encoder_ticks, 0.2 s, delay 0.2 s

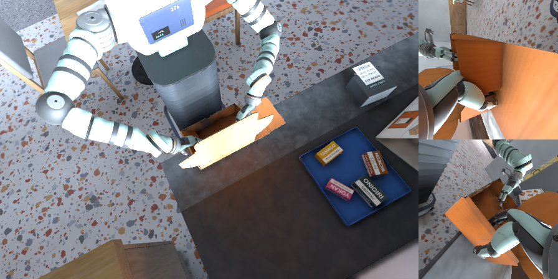R joints 94 60 -112 102 -54 24 105, 471 -135 825, 12 1 -99, -1 100 1, 58, tips 13 10 104, 18 80 106, 4 81 105. L joints 28 36 -32 109 65 -66 -44, 490 108 793, 60 3 -80, 5 100 7, 21, tips 11 -29 105, 18 -38 96, 3 -86 106. Torso joints 223. Base. Camera 829 -126 1682, -39 7 -92, 45 88 -12
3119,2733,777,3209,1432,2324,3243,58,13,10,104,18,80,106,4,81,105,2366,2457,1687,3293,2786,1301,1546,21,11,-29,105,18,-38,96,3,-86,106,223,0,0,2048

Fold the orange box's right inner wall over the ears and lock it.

3093,2721,772,3196,1421,2276,3238,47,13,16,104,18,74,106,4,76,105,2358,2456,1685,3280,2781,1319,1519,6,18,-40,102,17,-32,93,8,-79,107,222,0,0,2048
